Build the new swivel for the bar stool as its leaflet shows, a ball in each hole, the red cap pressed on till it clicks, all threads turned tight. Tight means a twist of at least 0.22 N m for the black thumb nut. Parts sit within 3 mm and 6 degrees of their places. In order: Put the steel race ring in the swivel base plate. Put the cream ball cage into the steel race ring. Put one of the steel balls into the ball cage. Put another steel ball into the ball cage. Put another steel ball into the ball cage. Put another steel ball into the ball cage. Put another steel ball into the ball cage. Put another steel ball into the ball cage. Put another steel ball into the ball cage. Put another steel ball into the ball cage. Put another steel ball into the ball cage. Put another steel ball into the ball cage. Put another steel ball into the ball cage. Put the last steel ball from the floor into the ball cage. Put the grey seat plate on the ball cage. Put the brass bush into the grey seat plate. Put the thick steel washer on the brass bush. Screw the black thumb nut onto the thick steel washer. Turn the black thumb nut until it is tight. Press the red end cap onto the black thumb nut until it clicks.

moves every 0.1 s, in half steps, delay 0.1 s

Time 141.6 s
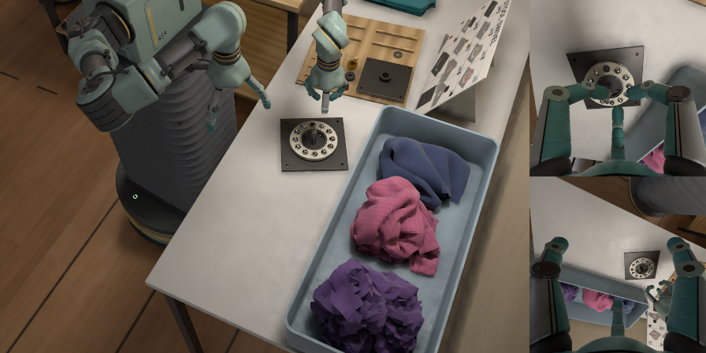C556 R469748467500600500557500582142t500418647i571541647m429541647e409710437 L530798508500600500591500541028t500522633i519489633m481489632e531743579

hold
hold
B500500501
B498497510
B496491524
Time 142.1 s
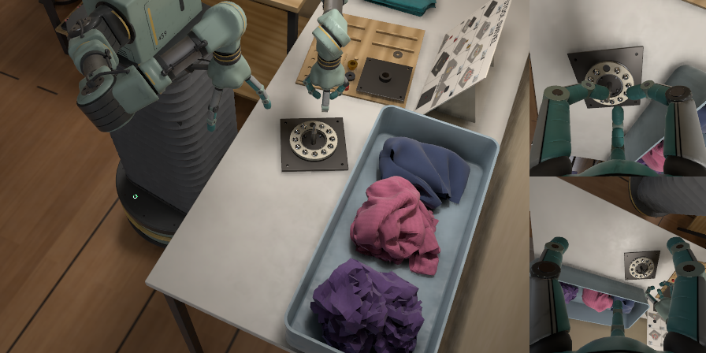C556 R470748467500600500556500583142t500418647i571541647m429541647e410710437 L530798509500600500591500542028t500522633i519489633m481489632e530743580

L497496502 B494486540
B492481553
B491478563
B490475569
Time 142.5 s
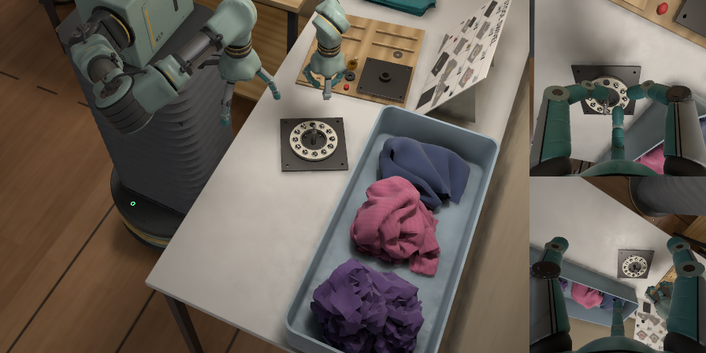C556 R477748473500600500544500590142t500418647i571541647m429541647e422710434 L531797524500600500584500555028t500522633i519489633m481489632e520743594

B490475571
B490476569
B491478563
B492482553
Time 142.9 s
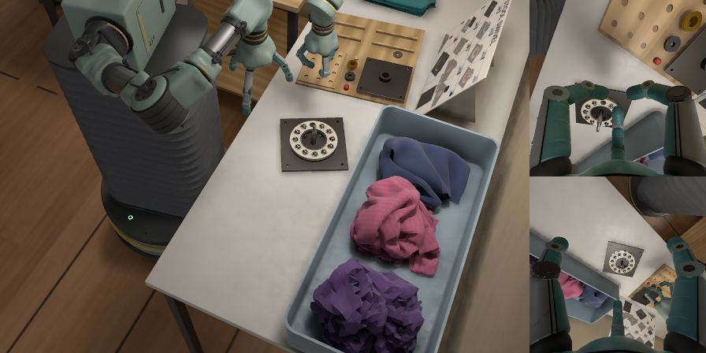C556 R485748483500600500525500597142t500418647i571541647m429541647e440710434 L528797544500600500571500570028t500522633i519489633m481489632e504743610

B494487539
B496492523
hold
hold
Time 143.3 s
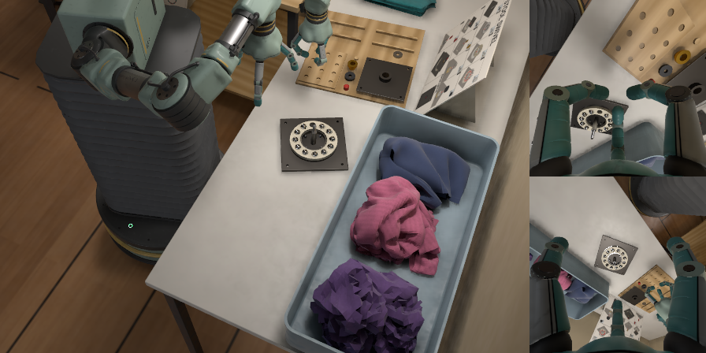C556 R488748488500600500517500599142t500418647i571541647m429541647e446710435 L525797551500600500565500576028t500522633i519489633m481489632e496743616

hold
hold
hold
hold
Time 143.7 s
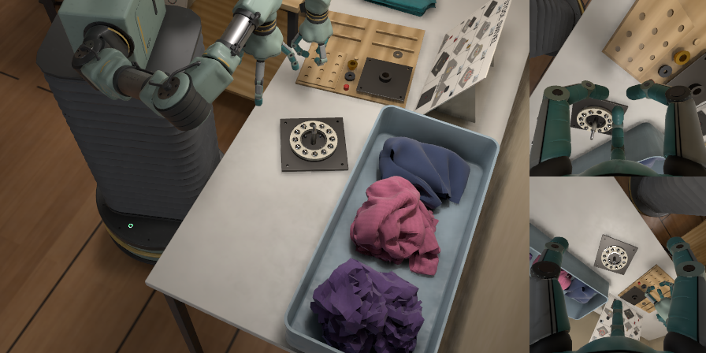C556 R488748488500600500517500599142t500418647i571541647m429541647e446710435 L526798551500600500566500575028t500522633i519489633m481489632e497743616

hold
hold
L483498511500502500500
L465500524500504500500
L436500544500506500500
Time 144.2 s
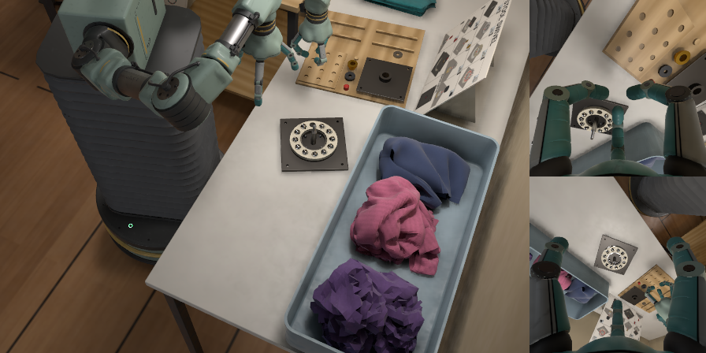C556 R488748488500600500517500599142t500418647i571541647m429541647e446710435 L524798552500600500566500575028t500522633i519489633m481489632e496743618

L415500560500506500500
L397500573500508500500
L390502577501508502500
L386506578501508502500
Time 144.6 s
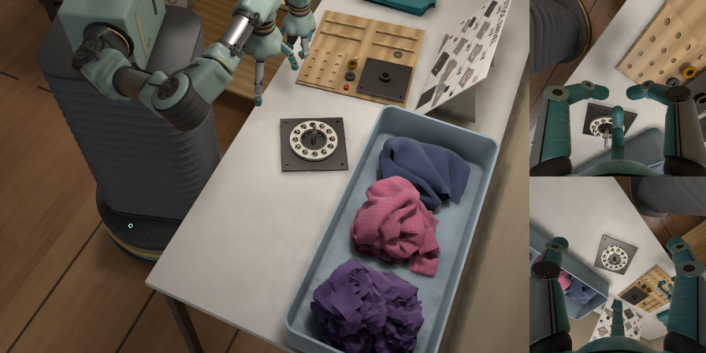C556 R488748488500600500517500599142t500418647i571541647m429541647e446710435 L510798562501600500569499572028t500522633i519489633m481489632e493745633

L386510578501506502500
L389522576501506502500
L394540572499506503500
L408568563499506503500
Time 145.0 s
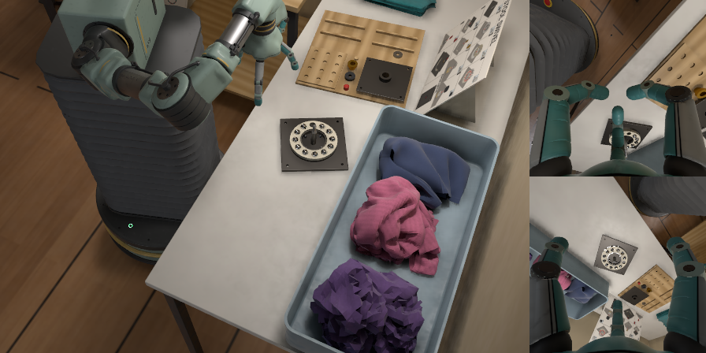C556 R488748488500600500517500599142t500418647i571541647m429541647e446710435 L490801576501600500572499569028t500522633i519489633m481489632e486749647

L424592552501506502500
L443612537501508502500
L461622524500508500500
L472628516500508500500m500500501
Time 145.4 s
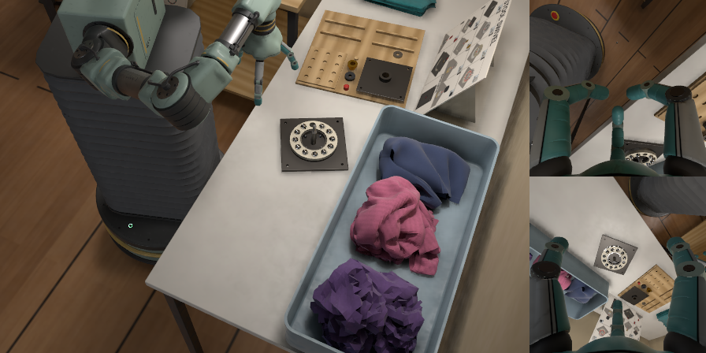C556 R488748488500600500517500599142t500418647i571541647m429541647e446710435 L478818584500600500575500566028t500522633i519489633m481489632e480761654

L477630513500506500500
L481632511500506500500
L481632511500506500500
L481632511500508500500
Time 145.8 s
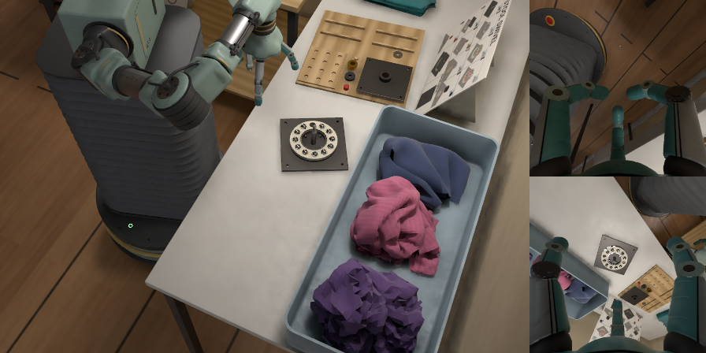C556 R488748488500600500517500599142t500418647i571541647m429541647e446710435 L474841586499600500577500563028t500522633i519489633m481489633e474775656

L481632511499508498500
L481632511499506498500e467566491
L481632511499506498500
L482632510499506498500
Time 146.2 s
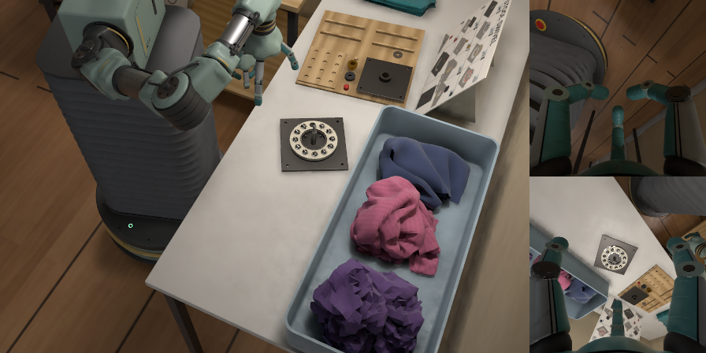C556 R488748488500600500517500599142t500418647i571541647m429541647e446710435 L471865588499600500580500560028t500522633i519489633m481489633e468787655

L482632512499508498500
L480630514
L480630516502506499500e465560473
L477628520502506499500e465558470
